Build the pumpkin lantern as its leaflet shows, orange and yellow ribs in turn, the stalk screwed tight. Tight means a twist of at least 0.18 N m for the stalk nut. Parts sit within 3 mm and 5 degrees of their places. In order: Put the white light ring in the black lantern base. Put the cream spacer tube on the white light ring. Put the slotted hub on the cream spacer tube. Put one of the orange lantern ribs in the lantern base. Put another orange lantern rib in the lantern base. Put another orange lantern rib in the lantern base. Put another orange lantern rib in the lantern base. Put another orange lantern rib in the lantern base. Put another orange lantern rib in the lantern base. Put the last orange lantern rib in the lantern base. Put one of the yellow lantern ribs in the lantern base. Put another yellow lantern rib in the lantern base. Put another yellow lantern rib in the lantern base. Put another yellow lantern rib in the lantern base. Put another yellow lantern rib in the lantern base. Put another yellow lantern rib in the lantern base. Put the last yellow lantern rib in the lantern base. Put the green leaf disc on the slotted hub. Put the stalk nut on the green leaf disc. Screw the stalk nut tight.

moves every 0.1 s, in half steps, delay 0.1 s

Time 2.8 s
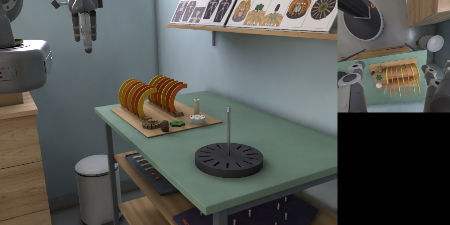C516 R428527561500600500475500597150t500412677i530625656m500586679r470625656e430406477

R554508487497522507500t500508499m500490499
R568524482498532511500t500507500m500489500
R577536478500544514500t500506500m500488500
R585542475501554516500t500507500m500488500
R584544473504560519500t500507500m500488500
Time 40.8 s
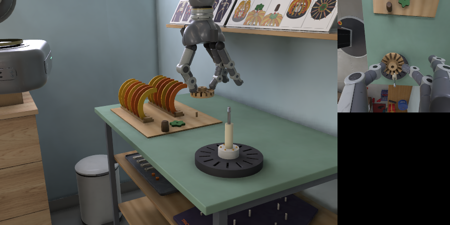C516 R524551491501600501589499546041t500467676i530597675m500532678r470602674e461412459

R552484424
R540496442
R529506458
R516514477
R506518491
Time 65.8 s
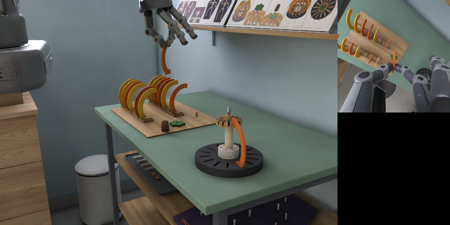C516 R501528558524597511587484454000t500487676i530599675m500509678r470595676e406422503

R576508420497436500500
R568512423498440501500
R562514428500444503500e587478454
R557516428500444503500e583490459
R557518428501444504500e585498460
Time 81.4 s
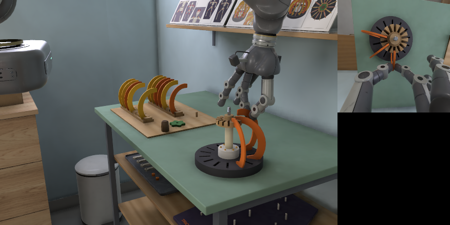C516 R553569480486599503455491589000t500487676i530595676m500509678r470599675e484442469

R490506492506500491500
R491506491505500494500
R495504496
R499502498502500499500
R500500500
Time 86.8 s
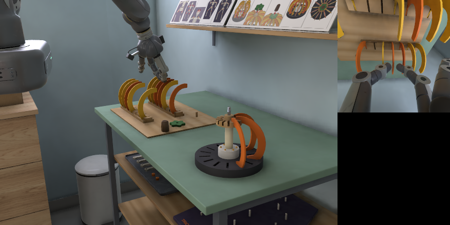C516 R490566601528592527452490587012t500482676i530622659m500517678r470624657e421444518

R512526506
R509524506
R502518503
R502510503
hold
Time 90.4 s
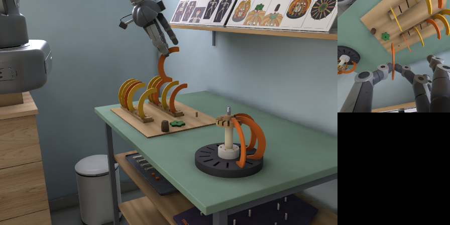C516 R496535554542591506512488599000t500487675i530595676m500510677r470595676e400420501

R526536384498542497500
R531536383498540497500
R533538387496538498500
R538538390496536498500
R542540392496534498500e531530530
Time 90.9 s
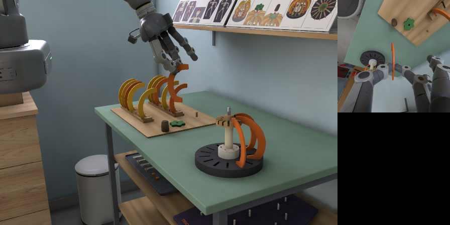C516 R504545522543590488548489587000t500487675i530595676m500510677r470595676e399424504

R549544395496532498500
R552548400499530498500
R551550413499524498500
R550548426499518498500
R541542444500510500500
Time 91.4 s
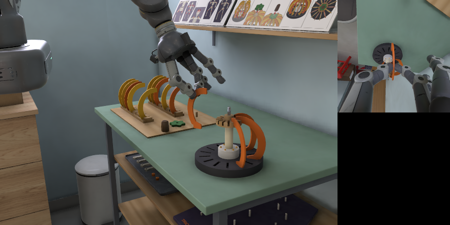C516 R517558495539589475570490571000t500487675i530595676m500510677r470595676e413431511

R533536457500506500500
R523526470
R515516482
R509508491
R505504494
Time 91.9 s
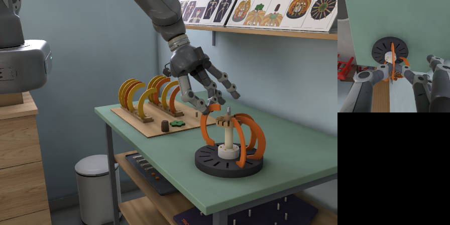C516 R524566486537589473573490568000t500487675i530595676m500510677r470595676e428436512

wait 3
R500500500
hold
hold
R500504500
R500508500498500501500
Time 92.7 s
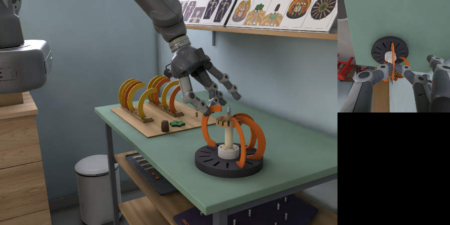C516 R525567486538589473572490568000t500487675i530595676m500510677r470595676e428436512

R500508500
R500508500
R500506500501502502500
R500506500502502503500
R502508496506500505500
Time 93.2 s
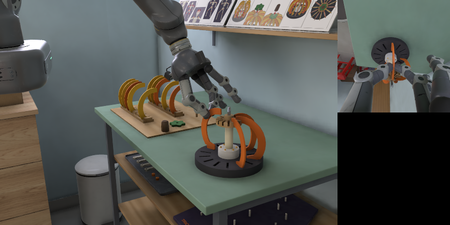C516 R524569486536589472573491568000t500487675i530595676m500510677r470595676e429438513

R506510491509500506500
R508508487507500507500
R508506490506500505500
hold
R499500498503500500500
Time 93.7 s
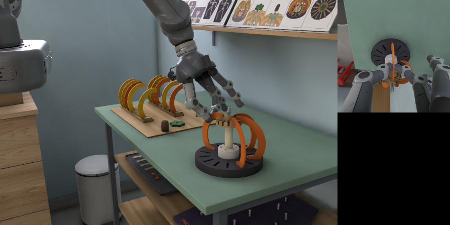C516 R526571484532592478574491567000t500487675i530595676m500510677r470595676e438434507

hold
R500502500
Rt500504498m500494498
Rt500501499m500498499
Rt500499500m500501500
Rt500498500m500502500
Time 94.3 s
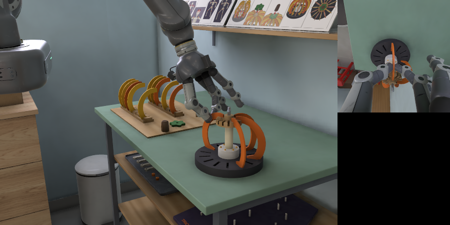C516 R526571484532592478574490567000t500487675i530595676m500511678r470595676e439433506

Rt500496500m500503500
Rm500503500
Ri500505497m500503500r500505497
Rt500498500i500516491r500516491
R500498500i500517491m500502500r500517491
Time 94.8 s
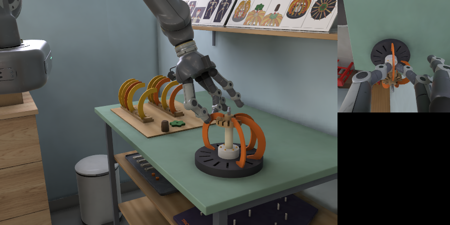C516 R526571484532592478574490567008t500483675i530597675m500515678r470597675e439433506

R497490502i500521487r500520487
R492480506i500515489r500515489e480492502
R488472511i500510492r500511492e471488501
R487466519501496502500r500506495e468482496
R482466544503486505500i500505496
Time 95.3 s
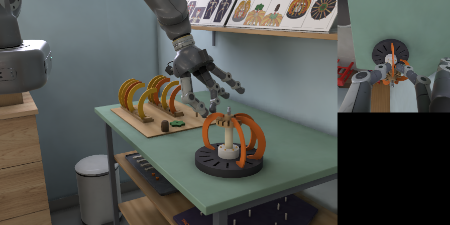C516 R524566486532592479573490567011t500482675i530620661m500516678r470623658e435431506

R479470571506478505500i500504496r500501499
R475478596509466509500i500502498
R474484613510454515500
R478488618511446519500
R479492620512442521500e545484466
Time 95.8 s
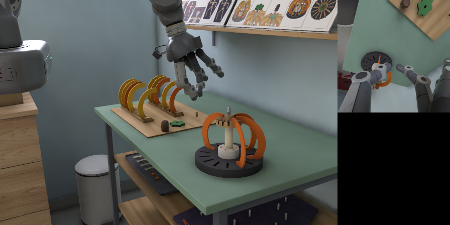C516 R517560510527596495550490586011t500482675i530624657m500516678r470624657e431422499

R478494623510440525500
R478494623508438526500
R481496623506438525500
R480500621503440525500
R479504620502444523500e547566533
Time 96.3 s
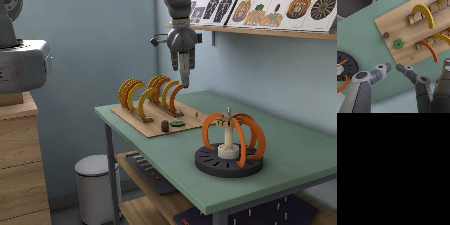C516 R511558544503599510496491599011t500482675i530624657m500516678r470624657e445424495

R479506617499450520500
R480512607497460517500
R481518591498470514500
R484528565500480510500
R487534541501490504500
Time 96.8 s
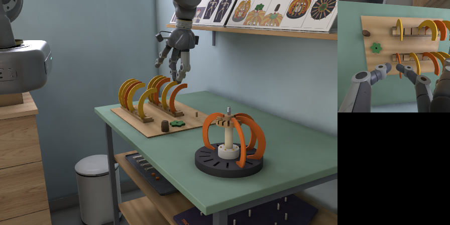C516 R505561573484599504459490591011t500482675i530624657m500516678r470624657e455446506

R491534519
R493528507
R497518500
R499510498
hold
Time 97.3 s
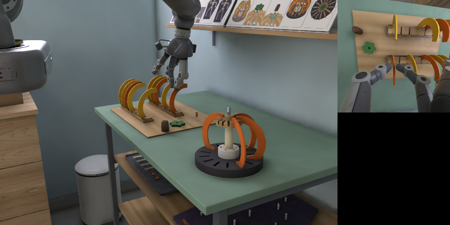C516 R503569577482598504457489590011t500482675i530624657m500516678r470624657e457454510

R500500500500498500500
hold
hold
hold
R498512501
R497524502
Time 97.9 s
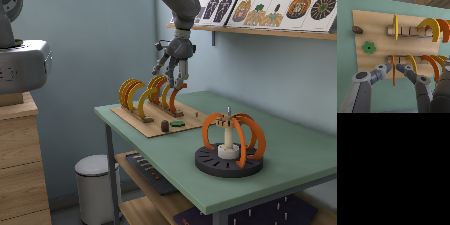C516 R503569577482598504456489589011t500482675i530624657m500516678r470624657e457455510

R494528502
R496524501502498499500
R497516500
R498510501
hold
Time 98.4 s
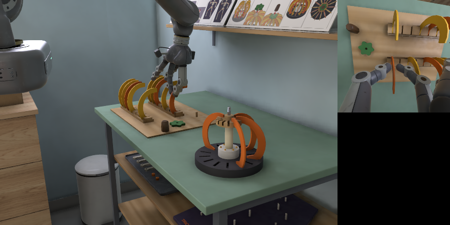C516 R502575577483598504455489589011t500482675i530624657m500516678r470624657e457458511

hold
hold
hold
R500500497500502500500t500504500m500496500
hold
Rm500496500
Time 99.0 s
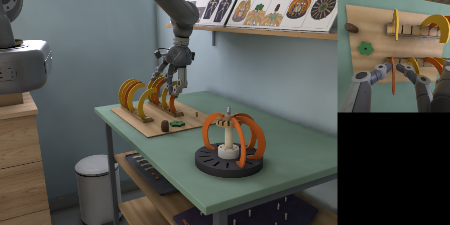C516 R502576577483598504456489589010t500482675i530624657m500515678r470624657e457458511

Rt500504500m500496500
Rm500496500
Rt500504500m500495500
R500496500t500501499i500499501m500496498r500499501
R500486500t500503498i500494505m500492496r500494505
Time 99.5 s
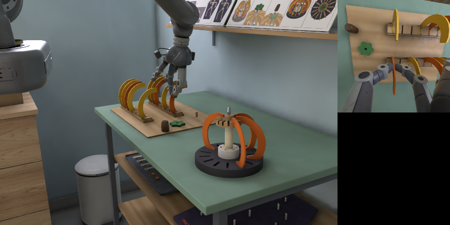C516 R502576577483598504456489589001t500487676i530624657m500511679r470624657e457458511

R500474500t500505497i500493506m500490495r500493506
R499464496i500492506m500492496r500492506e489478498
R498458490t500506498i500492506m500491496r500492506
R494460470500498500500i500492506r500492506
R488466445500496500500i500492505r500492505
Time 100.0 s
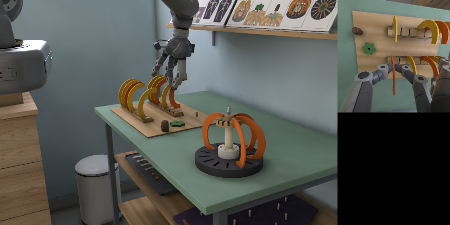C516 R502567576483598504456489589000t500487675i530614665m500510677r470614665e455452510

R488472413500494500500i500492505r500492505
R489476393500492500500i500492505r500492505
R492482381499490498500i500492505r500492505
R496486376499488498500i500492504r500492504e493434444
R500490375499486498500e495442445
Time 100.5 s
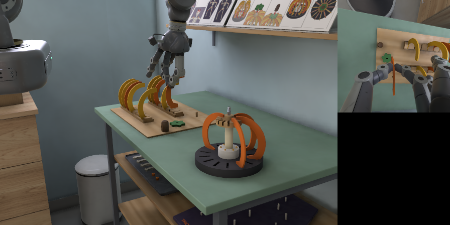C516 R499561549484599504449488585000t500487675i530602673m500510677r470602673e453432497

R506492376500486500500i500496502r500495502e501450443
R510492375500486500500i500496501r500496502
R515494375499484498500
R519496377500484497500
R523496379500484497500
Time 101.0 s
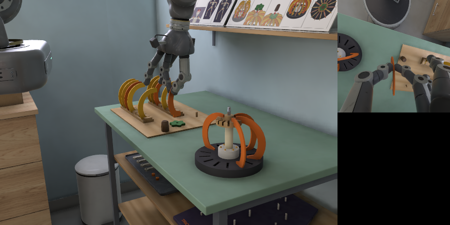C516 R501559515486599503437488577000t500487675i530594676m500510677r470595676e453418480

R527498378499484498500e513480449
R530500379500486500500e516486452
R534502381500486500500
R541504384500488497500
R547508386500488497500
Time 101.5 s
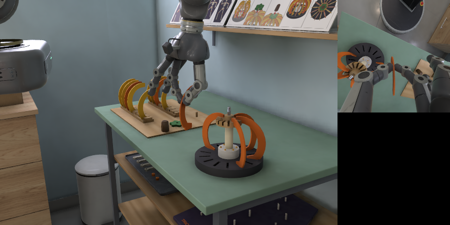C516 R509559481487599503427488567000t500487675i530594676m500510677r470594677e458413464

R549512392500490500500
R551518408500492500500e537518466
R548522425499494498500e537522476
R536530450499496498500e536526485
R523536474e533526491
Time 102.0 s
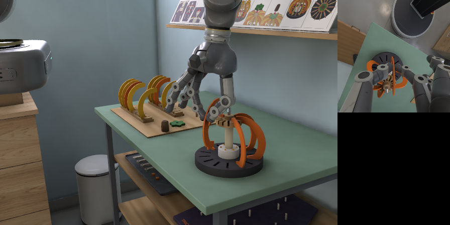C516 R522563456487599503421488561000t500487675i530594676m500510677r470594677e468416453

R512534489
R503526498
R500516500e510508490
R500508500e505502487
hold
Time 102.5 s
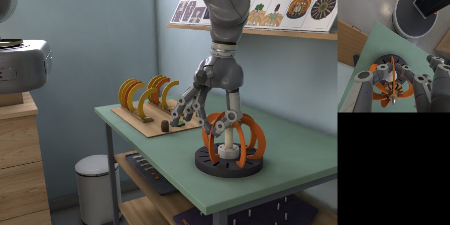C516 R524571454488599502421489561000t500487675i530594676m500510677r470594677e475422451

hold
hold
hold
hold
R498502501500498497500
R498504504
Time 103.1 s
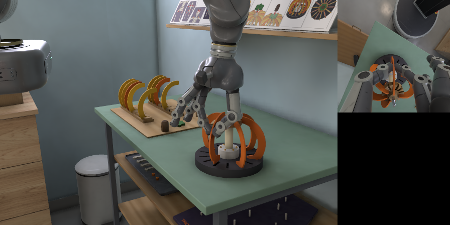C516 R524571454488599502421489561000t500487675i530594676m500510677r470594677e475422450

R498506501
R500506500
R499506498
R498506501498500501500
R501508504495500503500
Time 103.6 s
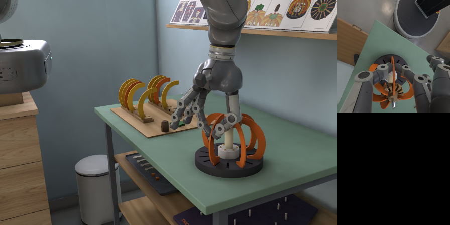C516 R524572454489599502421490560000t500487675i530594676m500510677r470594677e475422450

R506508508492500506500
R507508507492500506500
R507506507493500505500
R503504505495500503500
hold
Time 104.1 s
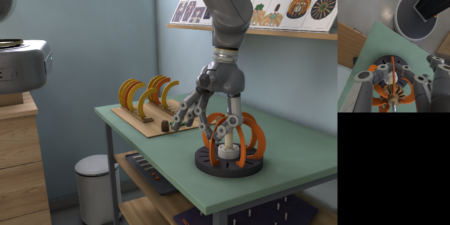C516 R525574455485599497421490561000t500487675i530594676m500510677r470594677e478426455

hold
R499500498
Rt500505499m500494498
Rt500502499m500498499
R500500500500502500500t500499500m500501500
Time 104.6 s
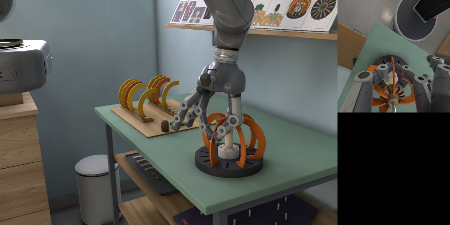C516 R525574456484599496421490561000t500487675i530594676m500510678r470594677e478426456

Rt500497500m500502500
Rt500496500m500503500
hold
Ri500510495m500503500r500510495
R500498500t500498500i500516492m500503500r500519490
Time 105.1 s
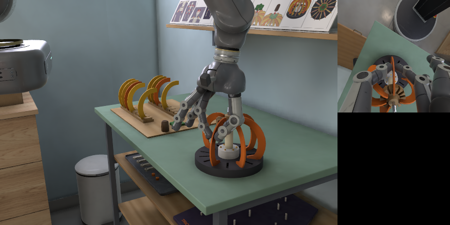C516 R525574456484599496422490561007t500483675i530594676m500514678r470595676e478427456

R502488499i500522488r500523486
R503476500i500515490
R503466505i500513490r500510492
R501460512i500505496r500507494
R492448530500502500500r500505495
